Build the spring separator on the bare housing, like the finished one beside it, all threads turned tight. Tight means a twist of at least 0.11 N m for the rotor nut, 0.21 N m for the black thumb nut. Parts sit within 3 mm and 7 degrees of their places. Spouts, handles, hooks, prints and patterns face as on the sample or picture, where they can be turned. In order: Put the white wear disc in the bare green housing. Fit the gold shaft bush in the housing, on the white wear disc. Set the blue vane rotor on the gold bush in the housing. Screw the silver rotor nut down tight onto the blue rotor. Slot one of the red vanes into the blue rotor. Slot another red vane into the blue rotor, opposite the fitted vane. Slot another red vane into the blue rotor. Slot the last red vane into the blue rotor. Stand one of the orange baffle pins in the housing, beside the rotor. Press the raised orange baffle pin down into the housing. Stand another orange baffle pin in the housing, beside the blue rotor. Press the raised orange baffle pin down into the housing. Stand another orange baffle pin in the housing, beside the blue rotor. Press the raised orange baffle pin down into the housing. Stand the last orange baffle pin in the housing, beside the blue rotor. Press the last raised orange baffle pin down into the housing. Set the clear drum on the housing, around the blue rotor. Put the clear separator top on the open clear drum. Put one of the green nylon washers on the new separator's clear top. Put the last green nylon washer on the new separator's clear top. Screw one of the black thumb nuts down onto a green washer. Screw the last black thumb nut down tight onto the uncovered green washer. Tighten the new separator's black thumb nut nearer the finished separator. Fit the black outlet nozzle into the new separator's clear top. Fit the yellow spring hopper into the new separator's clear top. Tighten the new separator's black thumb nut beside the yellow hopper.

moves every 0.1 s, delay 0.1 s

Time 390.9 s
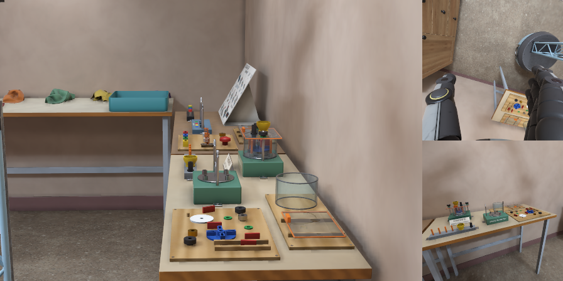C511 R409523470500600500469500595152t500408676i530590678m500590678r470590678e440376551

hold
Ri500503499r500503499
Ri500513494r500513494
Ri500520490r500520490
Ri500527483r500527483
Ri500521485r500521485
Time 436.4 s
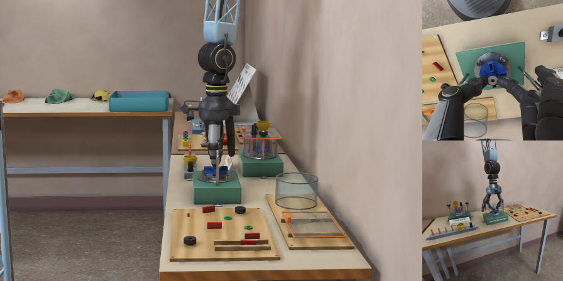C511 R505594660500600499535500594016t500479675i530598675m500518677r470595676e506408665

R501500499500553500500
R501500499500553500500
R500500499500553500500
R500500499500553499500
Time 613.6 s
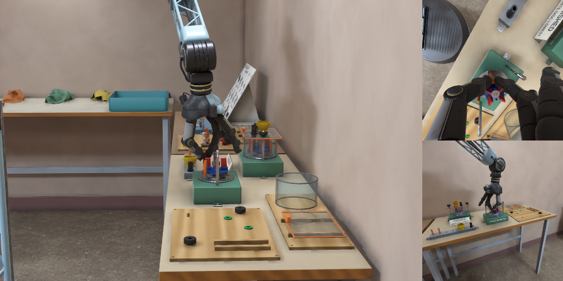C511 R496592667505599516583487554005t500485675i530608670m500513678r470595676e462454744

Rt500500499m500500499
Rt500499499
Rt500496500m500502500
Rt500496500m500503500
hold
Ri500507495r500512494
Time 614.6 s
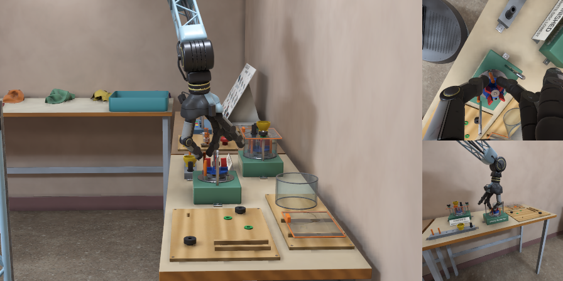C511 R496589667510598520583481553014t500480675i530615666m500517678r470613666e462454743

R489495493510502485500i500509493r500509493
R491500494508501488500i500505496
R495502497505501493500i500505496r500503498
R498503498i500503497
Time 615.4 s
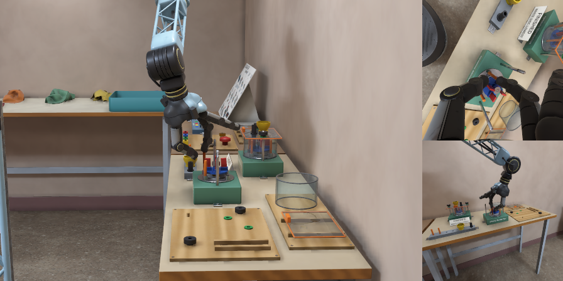C511 R492590665530590532577457547015t500480676i530622660m500518678r470623658e465463739

R499511499
R499508500
R500504500
R501500501m500496501
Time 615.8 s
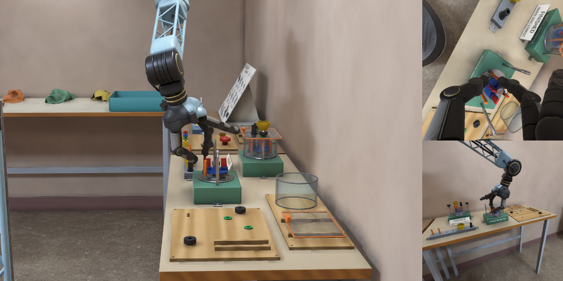C511 R492592664531589533577457546018t500480676i530622659m500521678r470623658e465465738

R503495502499500502500
R504489503498500503500m500496500
R504488502498500503500
Rm500500499
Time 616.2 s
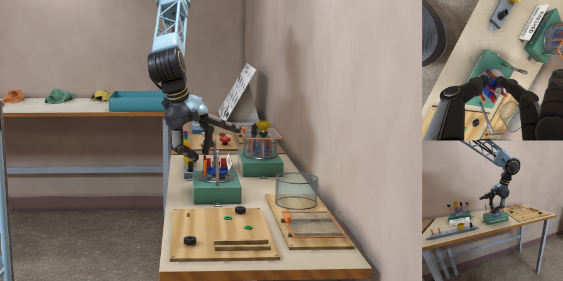C511 R493589665529591531578459547014t500480676i530622659m500517678r470623658e465460740

R501498500m500501500
R500500500
hold
R499494504499499501500t500499500m500501500
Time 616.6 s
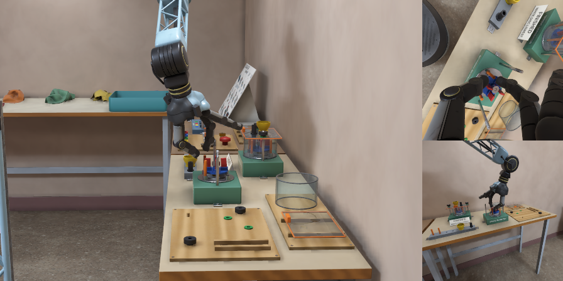C511 R493588665528591531579460547014t500480676i530622659m500517678r470623658e465460740

R499485510498499501500
R497482526497498501500
R494488547495498502500
R493497563493497503500
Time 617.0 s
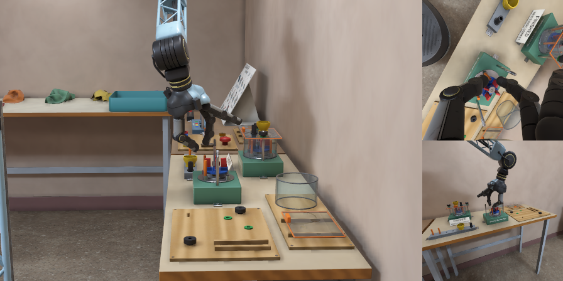C511 R492583672526592528578463550016t500479676i530622659m500518678r470623658e456449749

R492505569492496503500
R492509569492496503500
R492511569492497503500
R492512569492497503500
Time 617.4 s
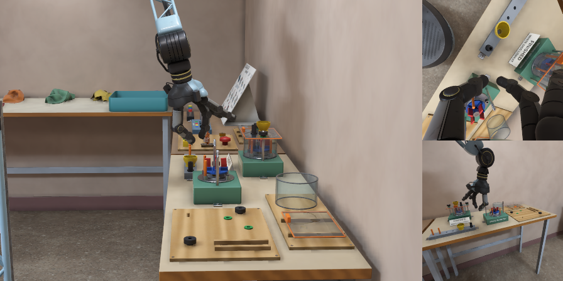C511 R489585700520596519577472557016t500479676i530622659m500518678r470623658e435435762

R493512569491497502500
R493512569492497502500
R492512569492497502500
R493512560493497502500
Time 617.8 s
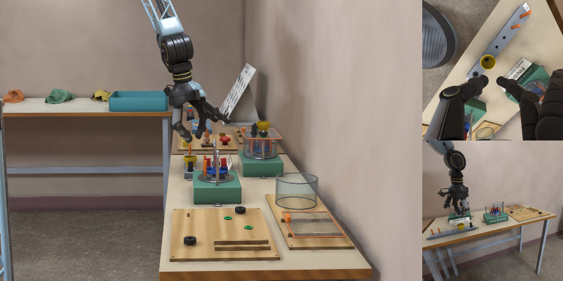C511 R486591729516598509576482563016t500479676i530622659m500518678r470623658e425425766

R496510548494497502500
R497509537495498501500
R497509533496499501500
R496512530497499501500
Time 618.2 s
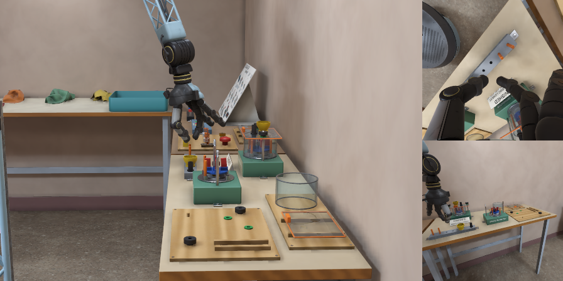C511 R484595749514599500574490567016t500479676i530622659m500518678r470623658e432419762

R498514525e520504492
R499511514499499501500e505509499
Re497505502
hold
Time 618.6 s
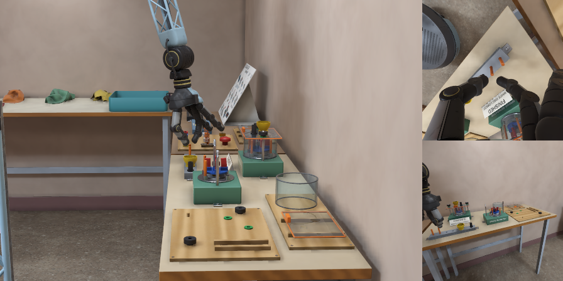C511 R483600757513599497573492568016t500479676i530622659m500518678r470623658e436421761

hold
hold
hold
R500508500
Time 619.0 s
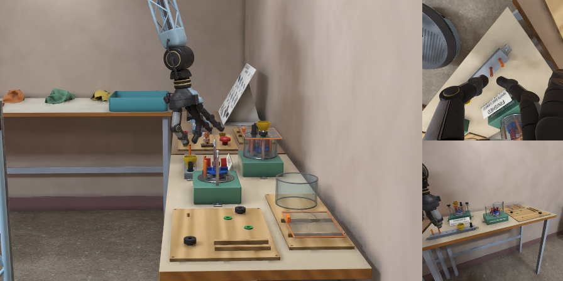C511 R483600757513599498573492568016t500479676i530622659m500518678r470623658e436421761

R500515499
R500517499e503516500
R501512500e502512500
R500506500e501506500
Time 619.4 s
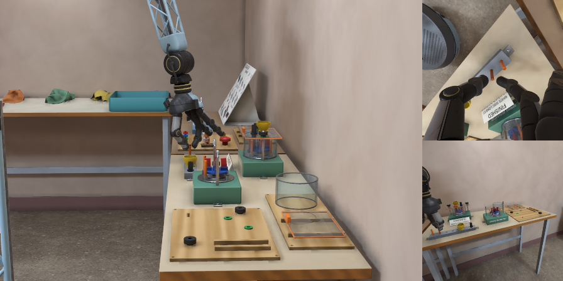C511 R483605757512599498573492568016t500479676i530622659m500518678r470623658e437426761

Re500501500
hold
hold
Rt500502500i500503497m500498500
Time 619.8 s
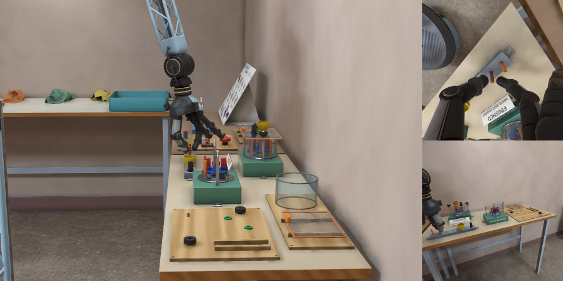C511 R483606757513599498573492568016t500479676i530622659m500518678r470623658e438427761

Rt500505500m500495500
Rt500505500m500495500
Rt500505500i500503497m500495500
Rt500505500m500495500
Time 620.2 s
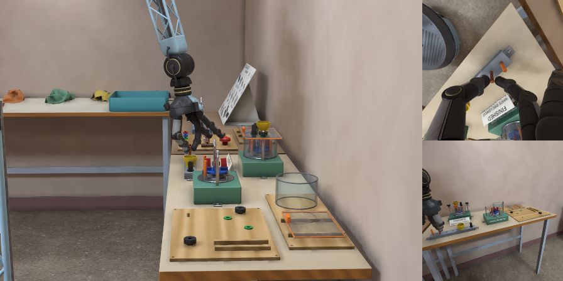C511 R483606757513599498573492568007t500484676i530621660m500514678r470623658e438427761

Rt500505500m500495500
Rt500509496i500502498m500485493r500499500
Rt500518490i500499501m500470483r500496503
Rt500526485i500495504m500460474r500493506
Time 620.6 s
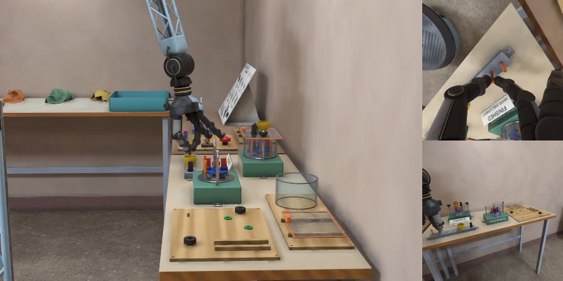C511 R483606757513599498573492568001t500486676i530619662m500511678r470619662e438427761

Ri500493505r500494505e510496495
Ri500492506m500460475r500495504e522494489
R500500499t500525487i500492505r500495503e527494486
Ri500492505r500496503e523494487
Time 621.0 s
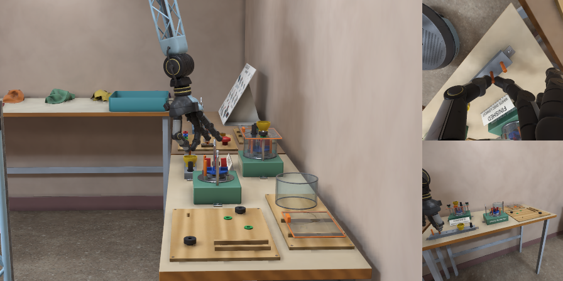C511 R483606757513599498573492568000t500487675i530611668m500511678r470611668e444425757

Ri500494504r500497502e518494489
Ri500493504r500495503e514496491
R500500500i500495503r500498501e510498493
Rr500498501e508499495
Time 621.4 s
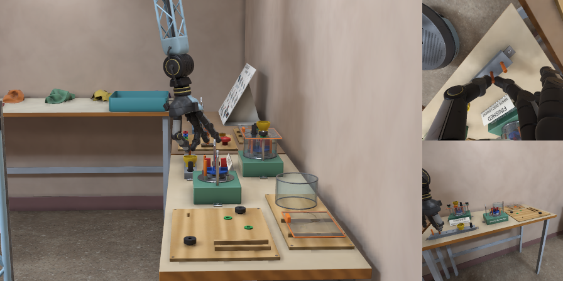C511 R483606757513599498573492568000t500487675i530602673m500511678r470606671e451423753

Ri500498501r500497502
hold
R500496500
R500488500i500498500e500488497
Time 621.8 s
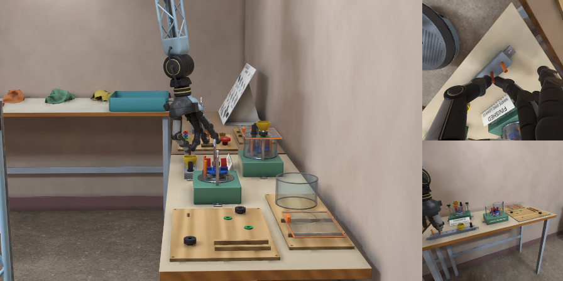C511 R484606757513599498573492568000t500487675i530600674m500511678r470603673e451423753

R501482495500497500500r500501499e518480485
R504479486500493500500i500497501e535475472
R507477479500490500500i500496502r500500499e541473465
R508479472500487500500r500498501e543478460
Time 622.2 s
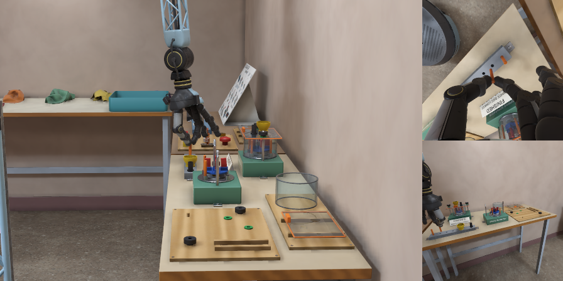C511 R485597753514599499567491574000t500487675i530596675m500511678r470603673e463413743

R509481469500484501500i500498501r500496502e541480458
R511481466501482501500r500495503e539480455
R513479461501480501500e538479450
R513477456500479500500e537478445
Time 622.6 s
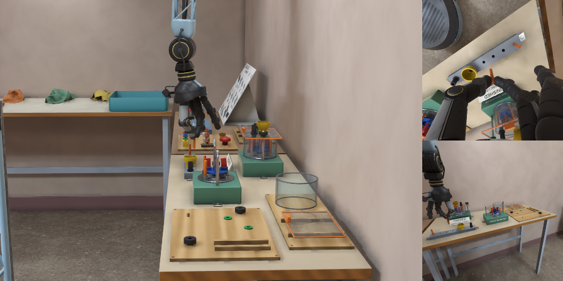C511 R489589739513599503546491588000t500487675i530595676m500511678r470599675e479405724

R515475452500477500500e533476443
R516474448501474501500
R518472444501472501500
R519471441501471501500
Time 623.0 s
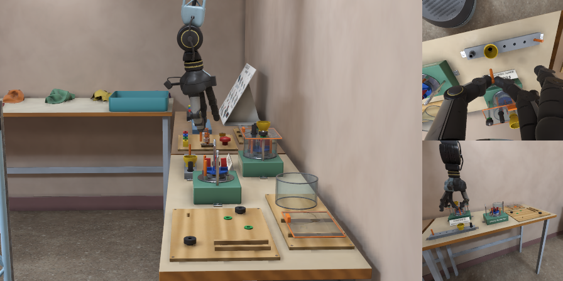C511 R496578718511599509511490599000t500487675i530595676m500511678r470598676e492394698

R519471441500471501500
R519471443500472501500
R519474445501473500500
R519481445501473500500
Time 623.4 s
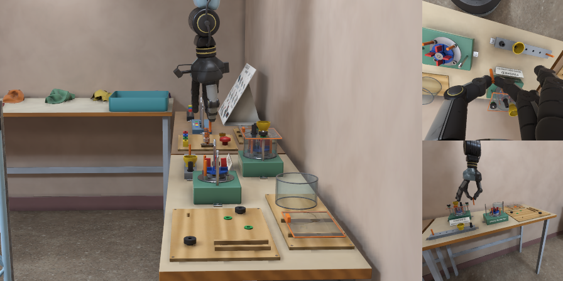C511 R504566694507599513470489595000t500487675i530595676m500511678r470598676e497382670

R518490445500474501500
R517512450500473501500
R516533457501472501500
R511549469501473501500
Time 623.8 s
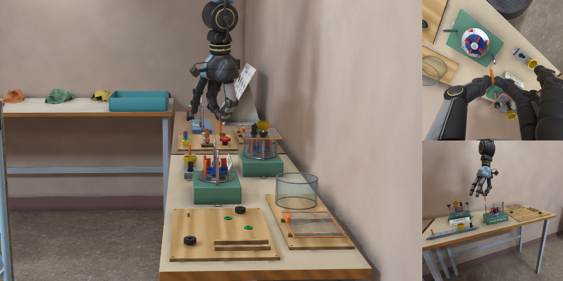C511 R510570673500599515436488576000t500487675i530595676m500511678r470598676e501387645

R507551483500477500500
R501543495500483500500
R500530500500490500500
R500516500
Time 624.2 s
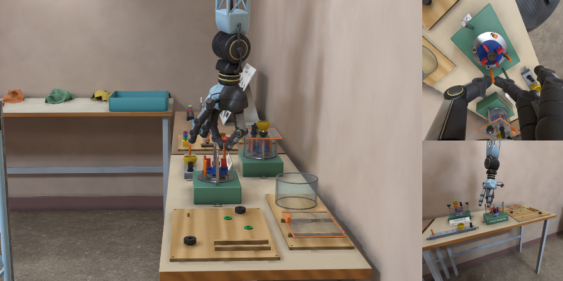C511 R512587668495599515418487556000t500487675i530595676m500511678r470598676e506405638

R500505499500499499500
hold
hold
hold
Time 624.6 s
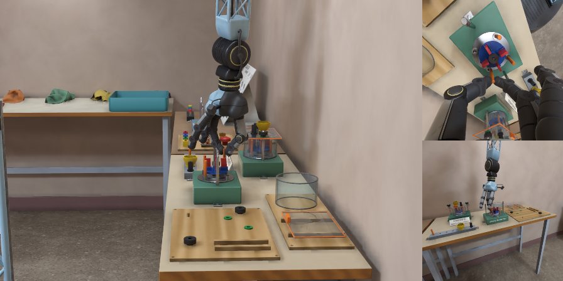C511 R512589668496599515418488555000t500487675i530595676m500511678r470598676e507406639

hold
R503502500
R505503501
R504503500
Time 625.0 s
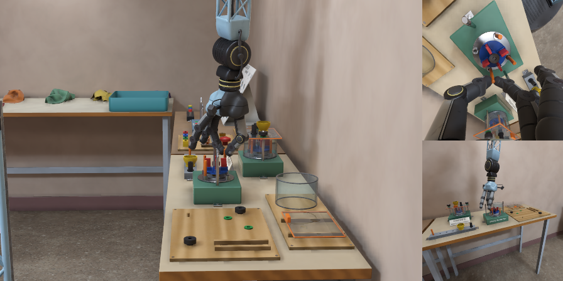C511 R513589668496599515418488555000t500487675i530595676m500511678r470598676e507407639

R502502500
hold
hold
hold
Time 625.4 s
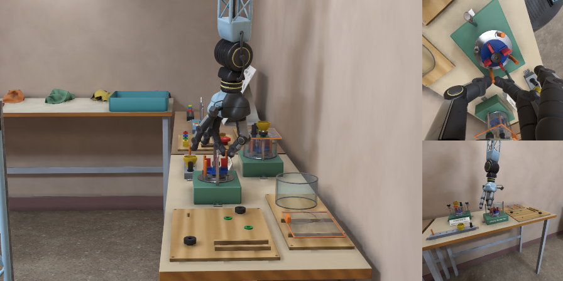C511 R514590668496599515418488555000t500487675i530595676m500511678r470598676e507407639

hold
R499501499
hold
R499502500
R500503500
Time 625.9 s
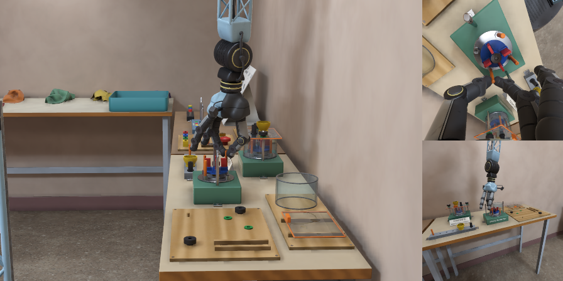C511 R513590668496599515418488555000t500487675i530595676m500511678r470598676e507408639

R500504500
R500503500
R500502500
R500502500
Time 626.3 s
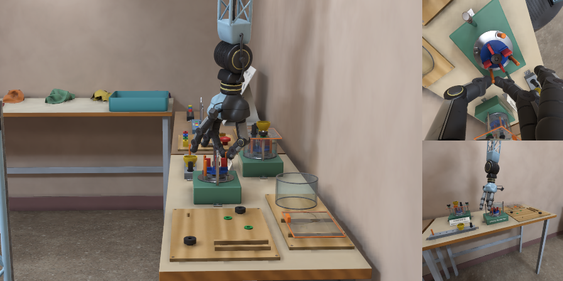C511 R513591668496599515418488555000t500487675i530595676m500511678r470598676e507409639

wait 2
Rt500519491m500468482
Rt500506497m500488495
Rt500499500m500500501
Rm500501500
hold
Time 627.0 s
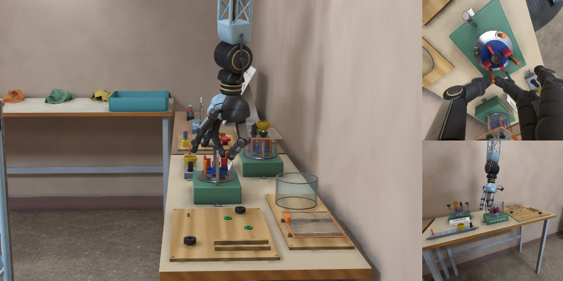C511 R513592668496599515418488555004t500486675i530595676m500513679r470598676e507409639

R500500500t500499500m500500499
Rt500497500m500502499
Rt500495500m500503499
hold
Rt500498500i500509496m500503500r500508496
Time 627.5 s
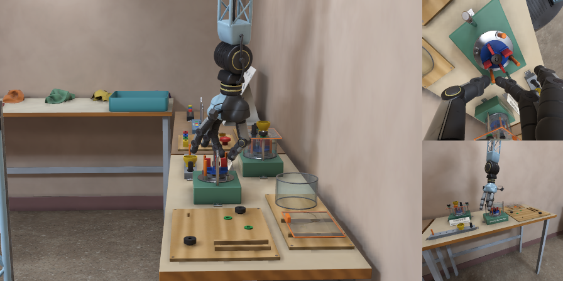C511 R513592668496599515418488555011t500482675i530595676m500516677r470598676e507409639

R500499500500500501500i500517491r500515491
R500495499503500505500t500499501i500517490r500518488e498501475
R501491496506499509500i500515490r500515489e495503450
R505490494508498512500i500513490r500511492e493513437
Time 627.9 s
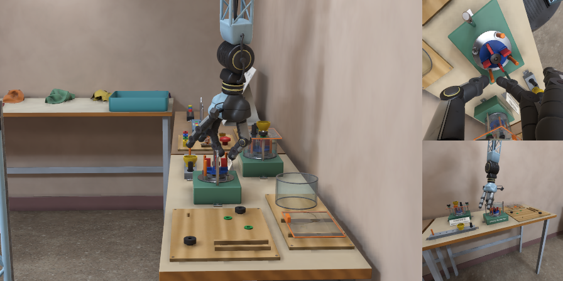C511 R513590668489598519418481555014t500480676i530613666m500518678r470616664e507409630

R510492492510498514500i500511491r500508493e491522436
R510497495510499513500e491529445
R508500497508499510500r500504496e492529458
R504503497505499506500e494521473
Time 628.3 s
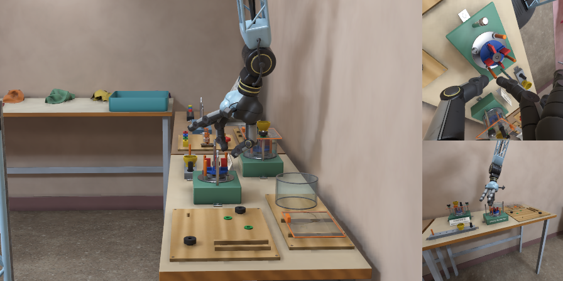C511 R516588666473591530422461549015t500480676i530623658m500518678r470620661e503419609

R502503498i500501499e497512487
R501505500
R500507501
R500509499
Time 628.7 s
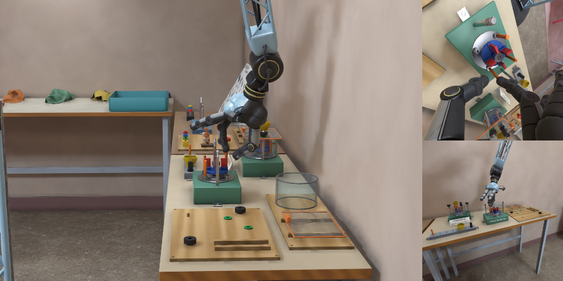C511 R517589665470590532423458548016t500480676i530624657m500519678r470621660e503423605

R501511498m500499501
R501511499
Rm500496501
R499504501499500500500m500495500
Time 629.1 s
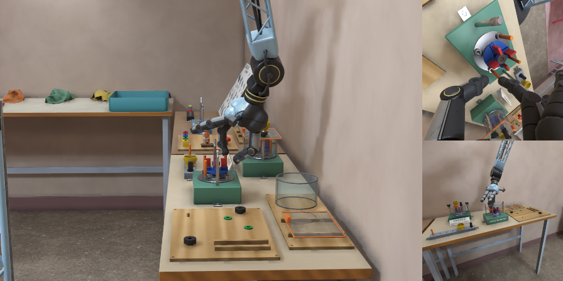C511 R518591665470590532423457548019t500480676i530624657m500522678r470621660e503425605

R498501501m500494500
R497495502499500499500m500494500
R495489502498500497500m500494500
R495489502498500497500
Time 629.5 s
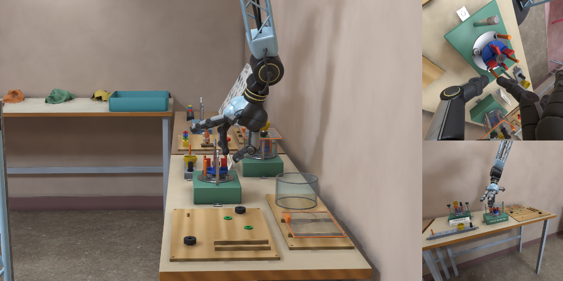C511 R517589665471590531423459548013t500480676i530624657m500516679r470621660e503422606

Rm500501500
hold
Rm500503500
R500499500t500501500m500500499
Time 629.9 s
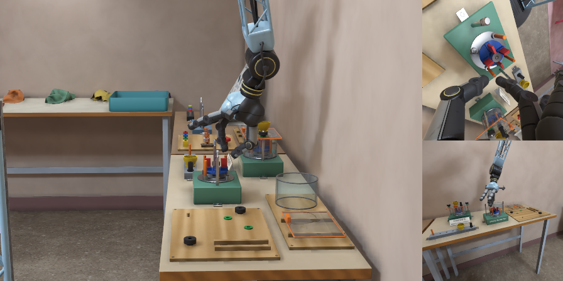C511 R516588665472591530422460549014t500480676i530624657m500517679r470621660e503420607

R499492501499503500500t500499500m500501500
R499482503499506499500m500501500
R496475512498513499500
R490472525496520499500
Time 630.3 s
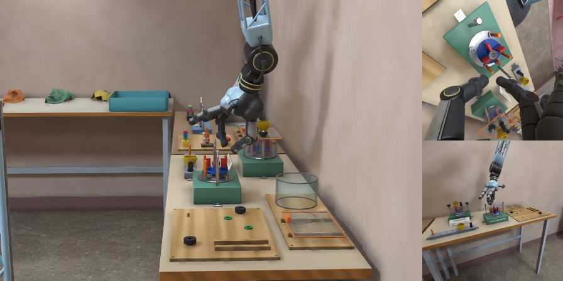C511 R516582667476592531427462557015t500479676i530624657m500518678r470621660e502412608

R485478540495526499500
R482490550494528499500
R481500554494529500500
R481507553494529501500
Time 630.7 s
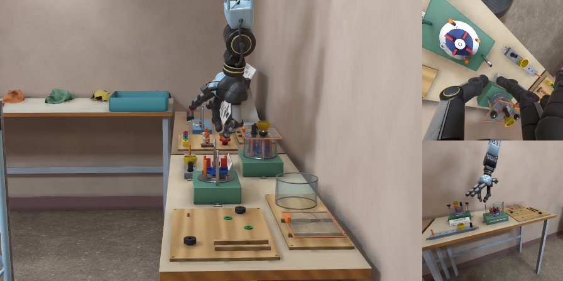C511 R509577687489595531455468583016t500479676i530624657m500518678r470621660e505401630

R482510553495529501500
R482512553495528501500
R482512553494528502500
R481513555495529502500e493508574
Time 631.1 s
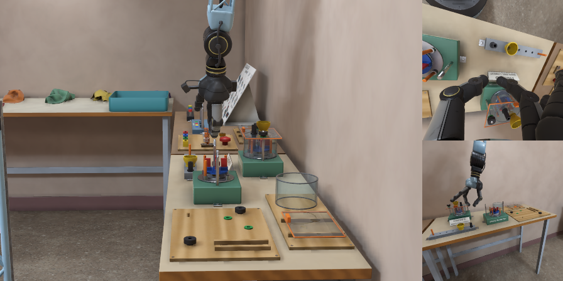C511 R502581709498597526494474596016t500479676i530624657m500518678r470621660e505402660

R481513556495529502500e489510571
R481513553495529503500
R483512553496528504500
R483513553497528504500
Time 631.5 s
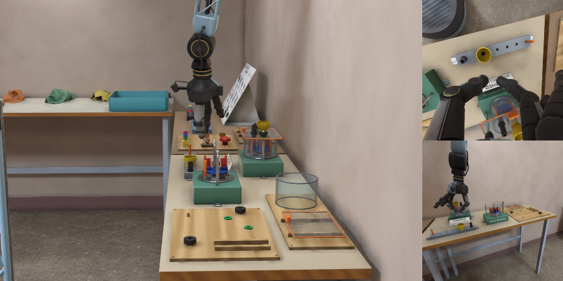C511 R495587731503598519536482592016t500479676i530624657m500518678r470621660e500406690

R483513551498526504500
R484512547498525504500
R486511544498524504500
R487512542499522504500
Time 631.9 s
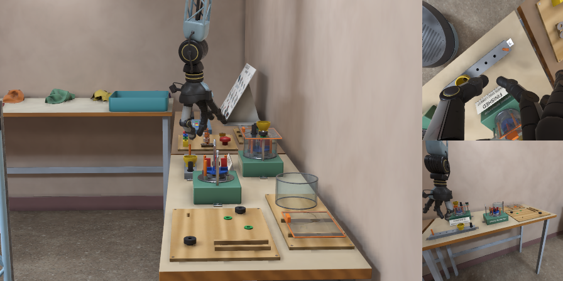C511 R488592751502599514568488572016t500479676i530624657m500518678r470621660e488410715

R488513538499520503500
R490513529500516502500
R493514522500511501500
R497511511500506501500
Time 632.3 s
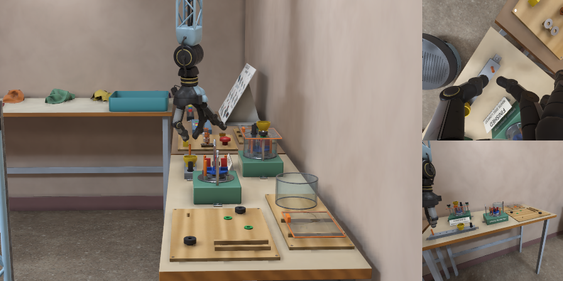C511 R484598764502599513584492554016t500479676i530624657m500518678r470621660e475416732

hold
hold
R501499499
hold
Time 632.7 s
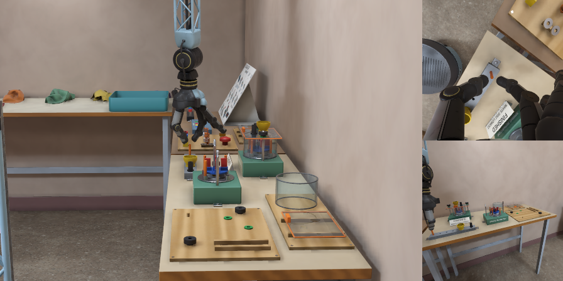C511 R483599765501599513585492552016t500479676i530624657m500518678r470621660e474417734

R500506500
R500514500
R501516499
R501513499
